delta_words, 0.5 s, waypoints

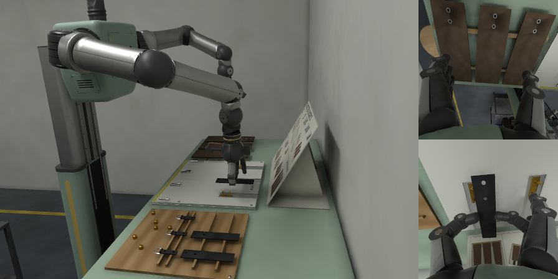R 59 458 1056, 2 100 6, 23 -6 97, 25, tips 0 -24 129, 23 78 145, 0 19 131, -23 83 143. L 65 359 1586, -1 100 0, -21 -1 -98, 126, tips 0 76 145, 23 -74 147, 0 -74 147, -23 -74 147. Base. Camera 505, -2 28 96, 100 6 0

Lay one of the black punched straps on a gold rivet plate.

R right 36 away 119 tipaway 3 tipright 1 close 14t500507497i500500500m500491496r500496502 L down 1 away 1 tipaway 0 B500500500
